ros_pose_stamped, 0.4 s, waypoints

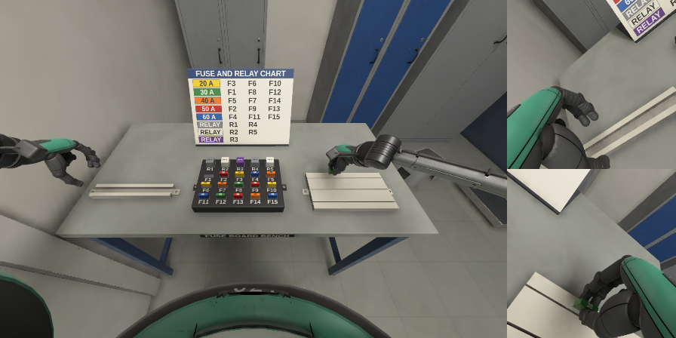R 489 -284 70, 1 -1 -100, 100 -1 1, 5, tips 15 36 124, 24 55 126, 6 56 125, -10 41 63, -21 39 57. L 385 447 184, 0 0 -100, -100 1 0, 47, tips 15 -15 124, 24 -78 126, 7 -78 125, -10 -40 66, -22 -39 60. Base. Head 0 49. Camera 90 0 556, 64 0 -77, 0 -100 0
right_pose: {position: {x: 0.4890, y: -0.2842, z: 0.0702}, orientation: {x: 0.712, y: 0.702, z: 0.001, w: 0.007}}
right_gripper: {position: 0.0046}
right_thumb: {thumb_x: 0.0149, thumb_y: 0.0360, thumb_z: 0.1242}
right_index: {index_x: 0.0236, index_y: 0.0552, index_z: 0.1256}
right_middle: {middle_x: 0.0060, middle_y: 0.0559, middle_z: 0.1249}
right_ring: {ring_x: -0.0096, ring_y: 0.0406, ring_z: 0.0633}
right_little: {little_x: -0.0212, little_y: 0.0391, little_z: 0.0575}
left_pose: {position: {x: 0.3854, y: 0.4470, z: 0.1840}, orientation: {x: -0.704, y: 0.710, z: 0.001, w: 0.002}}
left_gripper: {position: 0.0474}
left_thumb: {thumb_x: 0.0146, thumb_y: -0.0155, thumb_z: 0.1242}
left_index: {index_x: 0.0240, index_y: -0.0778, index_z: 0.1257}
left_middle: {middle_x: 0.0066, middle_y: -0.0779, middle_z: 0.1253}
left_ring: {ring_x: -0.0101, ring_y: -0.0402, ring_z: 0.0659}
left_little: {little_x: -0.0215, little_y: -0.0391, little_z: 0.0597}
base: {forward: 0.0000, left: 0.0000, turn_left: 0.000}
head: {pan: 0.001, tilt: 0.852}

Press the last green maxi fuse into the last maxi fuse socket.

right_pose: {position: {x: 0.4883, y: -0.2141, z: 0.1047}, orientation: {x: 0.711, y: 0.703, z: 0.003, w: 0.010}}
right_gripper: {position: 0.0000}
right_thumb: {thumb_x: 0.0162, thumb_y: 0.0492, thumb_z: 0.1200}
right_index: {index_x: 0.0219, index_y: 0.0480, index_z: 0.1232}
right_middle: {middle_x: 0.0056, middle_y: 0.0503, middle_z: 0.1221}
right_ring: {ring_x: -0.0095, ring_y: 0.0406, ring_z: 0.0591}
right_little: {little_x: -0.0206, little_y: 0.0397, little_z: 0.0547}
left_pose: {position: {x: 0.3852, y: 0.4473, z: 0.1840}, orientation: {x: -0.708, y: 0.706, z: 0.001, w: 0.000}}
left_gripper: {position: 0.0475}
left_thumb: {thumb_x: 0.0147, thumb_y: -0.0154, thumb_z: 0.1241}
left_index: {index_x: 0.0239, index_y: -0.0775, index_z: 0.1257}
left_middle: {middle_x: 0.0066, middle_y: -0.0784, middle_z: 0.1252}
left_ring: {ring_x: -0.0101, ring_y: -0.0401, ring_z: 0.0652}
left_little: {little_x: -0.0211, little_y: -0.0393, little_z: 0.0593}
